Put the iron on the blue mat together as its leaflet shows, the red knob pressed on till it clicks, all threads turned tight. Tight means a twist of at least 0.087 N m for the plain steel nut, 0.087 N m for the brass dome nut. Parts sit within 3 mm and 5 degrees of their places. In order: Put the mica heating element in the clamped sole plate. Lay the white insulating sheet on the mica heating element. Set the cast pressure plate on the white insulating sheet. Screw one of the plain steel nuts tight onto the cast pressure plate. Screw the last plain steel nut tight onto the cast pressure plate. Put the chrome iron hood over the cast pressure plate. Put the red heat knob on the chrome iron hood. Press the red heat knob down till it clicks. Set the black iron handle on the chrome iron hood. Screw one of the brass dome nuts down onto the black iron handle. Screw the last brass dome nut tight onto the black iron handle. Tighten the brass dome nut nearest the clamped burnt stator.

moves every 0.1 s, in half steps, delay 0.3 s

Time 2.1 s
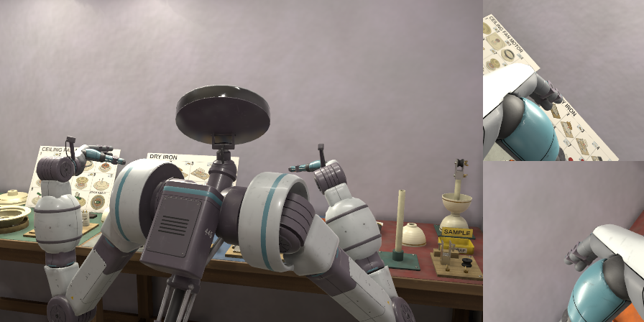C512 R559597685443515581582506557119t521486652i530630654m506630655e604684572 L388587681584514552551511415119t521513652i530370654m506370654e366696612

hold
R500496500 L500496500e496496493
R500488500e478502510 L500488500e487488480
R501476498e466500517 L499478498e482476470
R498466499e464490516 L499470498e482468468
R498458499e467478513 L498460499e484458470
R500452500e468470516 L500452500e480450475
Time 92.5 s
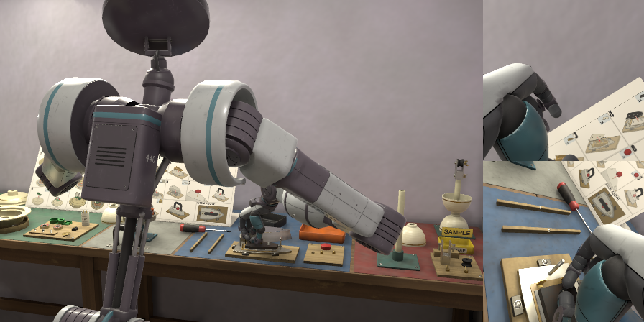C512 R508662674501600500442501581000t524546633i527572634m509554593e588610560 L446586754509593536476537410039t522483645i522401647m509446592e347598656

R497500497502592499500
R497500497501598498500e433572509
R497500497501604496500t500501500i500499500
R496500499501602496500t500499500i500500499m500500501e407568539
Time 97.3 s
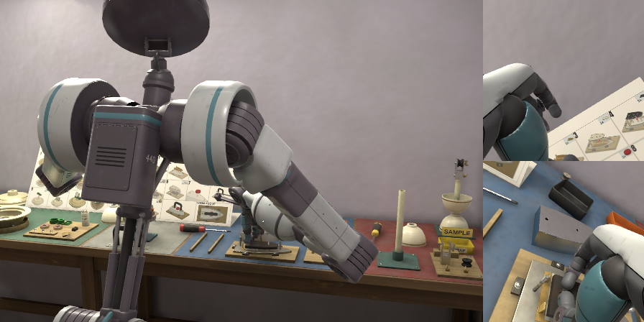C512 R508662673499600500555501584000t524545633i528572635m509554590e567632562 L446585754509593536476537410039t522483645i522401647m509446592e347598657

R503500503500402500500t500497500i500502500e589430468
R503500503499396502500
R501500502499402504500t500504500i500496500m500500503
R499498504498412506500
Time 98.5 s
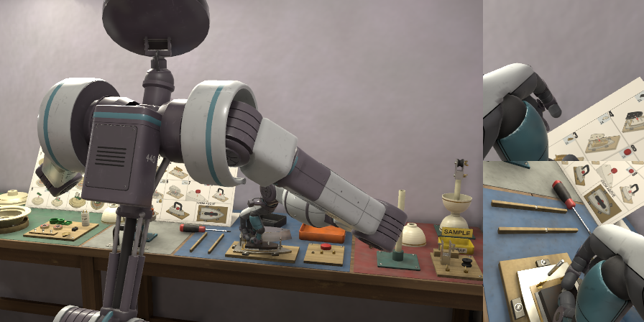C512 R508662674500600500458500591000t524546632i527571635m509554591e588611559 L446586754509593536476537410039t522483645i522401647m509446592e347598656

R499500498501604496500t500501500i500499500
R499500498501606496500t500499500i500501500m500500501e406574537
R497500497501574496500m500500501
R498500499501526496500t500499500i500501500
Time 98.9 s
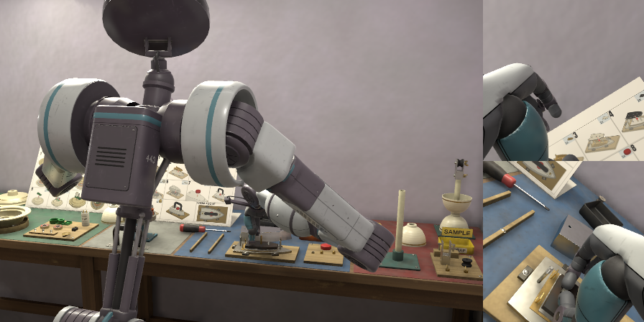C512 R508662673499600499536501593000t524546633i527571635m509554589e576626559 L446585754509593536476537410039t522483645i522401647m509446592e347598657

R501502502501468496500t500498500i500501500
R503500503501422498500t500497500i500503500e574444474
R503500503500400500500t500497500
R501498502499396502500t501500501i500499500m500500503
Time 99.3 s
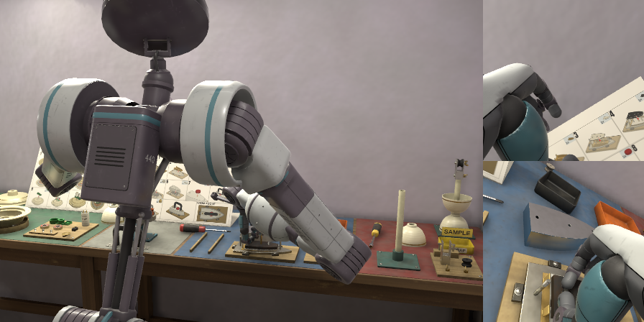C512 R508663674501600500538500592000t524544632i527572635m509554590e570630562 L446585754509593536476537410039t522483645i522401647m509446592e347598657

R501498502499404504500t500505501i500495501
R501498504498414506500i500496501
R501498504498424506500t500505500i500501500
R501500502501452504500t501503498i501497498m500500499
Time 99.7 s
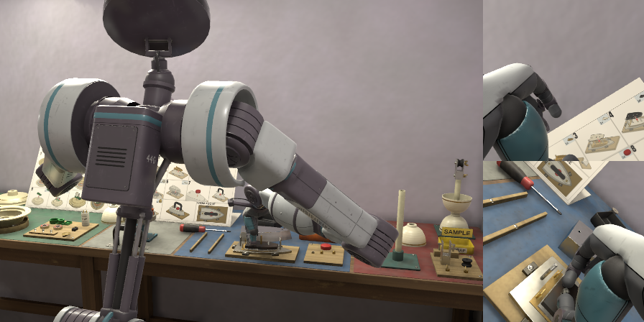C512 R508663674503600500474501597000t524543633i527573635m509554593e586615559 L446585754509593536476537410039t522483645i522401647m509446592e347598657

R499502502501486504500m500500498e507486504
R498502499499528502500i501495498m500500497
R499500498498560499500
R499502496500578500500t500503499i500497499m500500498
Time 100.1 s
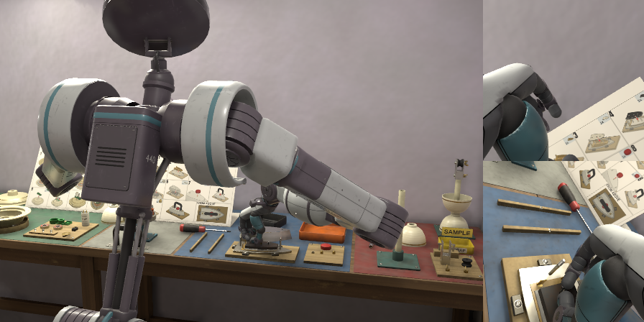C512 R508662675501600500442500582000t524546633i527571635m509554592e590607561 L446586754509593536476537410039t522483645i522401647m509446592e347598657

R499500496502590499500
R499500496502598499500
R499500498501606498500t501504499i501495498m500500499e417576527
R497500497501602496500
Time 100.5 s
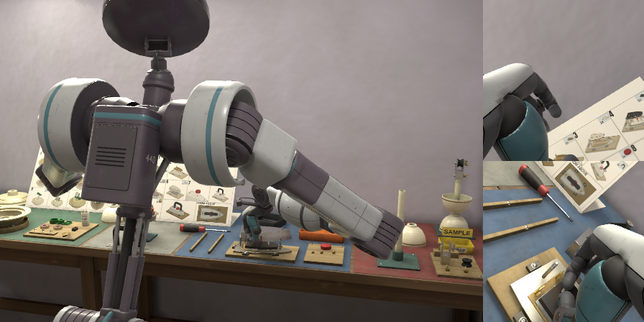C512 R508662674500600499501501600000t524546633i527571635m509554590e584617558 L446585754509593536476537410039t522483645i522401647m509446592e347598657

R496500499502566494500
Rt502505497i501494497m500500499
hold
Rt501506497i501493496
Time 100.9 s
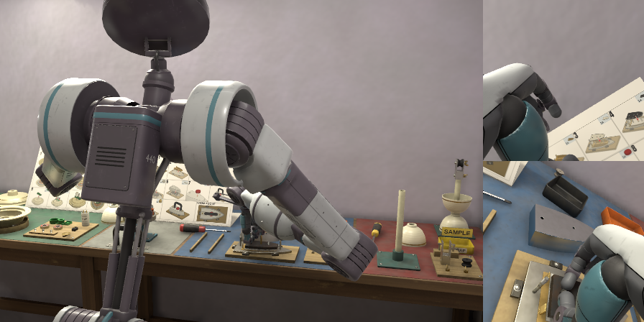C512 R508662673500600500556500583000t523546633i527571636m509554589e568631563 L446585754509593536476537410039t522483645i522401647m509446592e347598657

Rt501505498i501494497
Rt500502499i501498499
R499502502500490500500t500499500i500501500
R499502502499452502500e547466481
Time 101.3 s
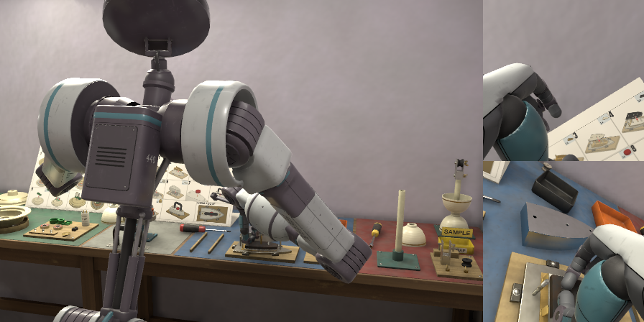C512 R508662673501600500556500583000t524546633i527571636m509554588e567631564 L446585754509593536476537410039t522483645i522401647m509446592e347598657

R501502502498414501500t500498500i499502500
R505500504499400502500
R503500503501398504500t500503499i500496498m500500504e577420481
R501500502501406504500m500500503
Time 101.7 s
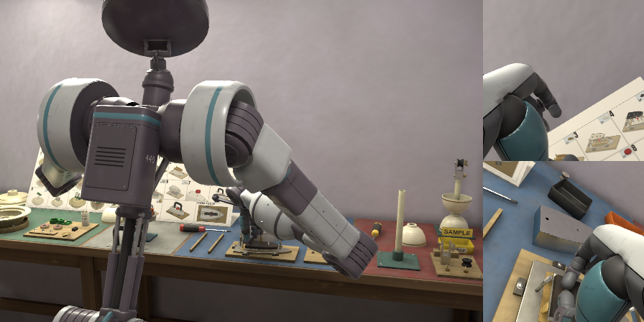C512 R508662674502600499516501599000t524545633i527572636m509554588e576624561 L446585754509593536476537410039t522483645i522401647m509446592e347598657

R503500503499416504500i501496499m500500502
R501500504499430504500m500500499
R501500502499458504500
R500502500499492504500
